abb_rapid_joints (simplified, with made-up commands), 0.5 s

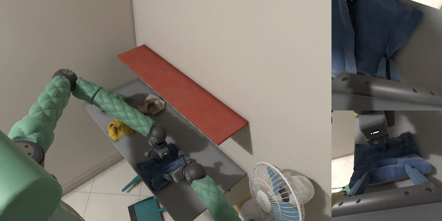R joints 62 25 -89 107 -108 45 -16, 615 188 53, -4 67 -74, 100 6 0, 99. L joints 69 61 -98 118 67 -72 65, 608 308 14, 1 0 -100, -6 100 0, 7. Torso joints 752. Base. Camera 208 -330 1164, 39 57 -72, 82 -57 0
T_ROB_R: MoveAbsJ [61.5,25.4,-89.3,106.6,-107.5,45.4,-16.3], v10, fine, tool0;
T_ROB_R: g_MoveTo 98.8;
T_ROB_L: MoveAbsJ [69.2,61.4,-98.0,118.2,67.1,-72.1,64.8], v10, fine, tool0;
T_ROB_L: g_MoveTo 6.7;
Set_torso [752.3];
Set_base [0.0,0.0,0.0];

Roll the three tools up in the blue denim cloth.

T_ROB_R: MoveAbsJ [61.5,25.3,-89.3,106.6,-107.6,45.5,-16.2], v10, fine, tool0;
T_ROB_L: MoveAbsJ [69.0,61.1,-98.0,118.1,67.2,-71.9,65.0], v10, fine, tool0;
T_ROB_L: g_MoveTo 4.9;
